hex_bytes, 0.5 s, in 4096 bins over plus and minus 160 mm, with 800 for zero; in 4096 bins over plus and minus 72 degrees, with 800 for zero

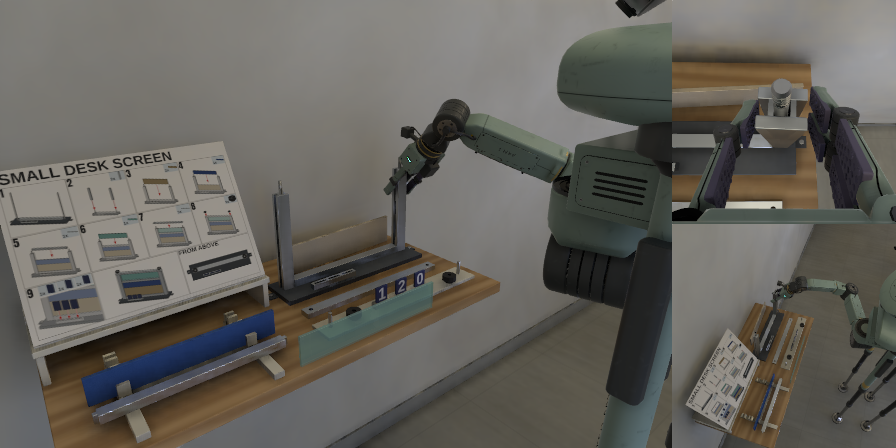R 149 326 1165, -38 74 56, 81 -2 59, 47. Base. Camera 1310, -1 34 94, 100 3 0

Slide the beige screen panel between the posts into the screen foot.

7C5802714800800800943800800800
